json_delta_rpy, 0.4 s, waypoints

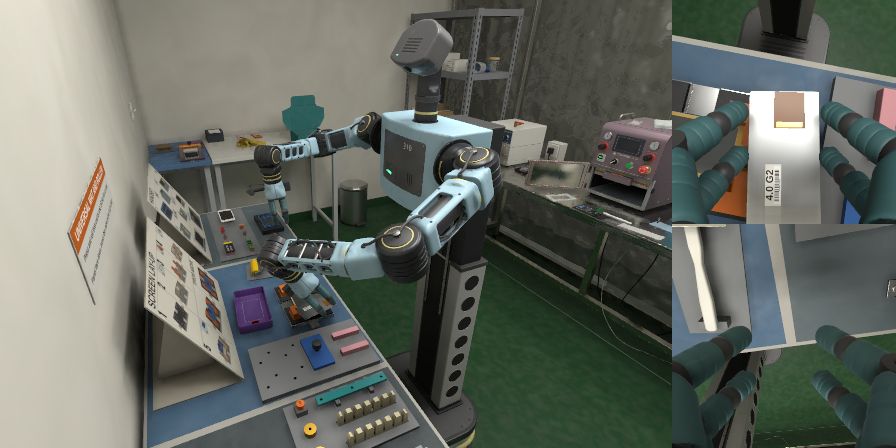R 395 -310 145, -9 2 -100, -15 -99 0, 42, tips 19 -29 131, 19 29 131, -19 29 131, -19 -29 131. L 402 80 69, -52 -9 -85, -18 98 0, 48, tips 19 32 131, 19 -32 131, -19 -34 131, -19 34 131. Base. Camera 685 845 708, -36 -82 -45, -92 40 -1

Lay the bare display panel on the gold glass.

{"right": {"position": {"x": 0.2, "y": 0.5, "z": -0.5}, "rotation": {"roll": -0.6, "pitch": -0.2, "yaw": 0.0}, "grip": 0.38, "thumb": {"thumb_x": 0.0, "thumb_y": -0.9, "thumb_z": -0.1}, "index": {"index_x": 0.0, "index_y": 0.1, "index_z": -0.1}, "middle": {"middle_x": 0.0, "middle_y": 0.4, "middle_z": 0.1}, "ring": {"ring_x": 0.0, "ring_y": -0.4, "ring_z": -0.1}}, "left": {"position": {"x": 11.4, "y": -48.7, "z": 0.0}, "rotation": {"roll": -0.1, "pitch": -0.3, "yaw": 36.3}, "grip": 0.42, "thumb": {"thumb_x": 0.0, "thumb_y": -0.1, "thumb_z": 0.0}, "index": {"index_x": 0.0, "index_y": -0.1, "index_z": 0.0}, "middle": {"middle_x": 0.0, "middle_y": 2.2, "middle_z": -0.1}, "ring": {"ring_x": 0.0, "ring_y": -2.2, "ring_z": -0.1}}, "base": {"forward": -0.1, "left": 0.3, "turn_left": 0.0}}
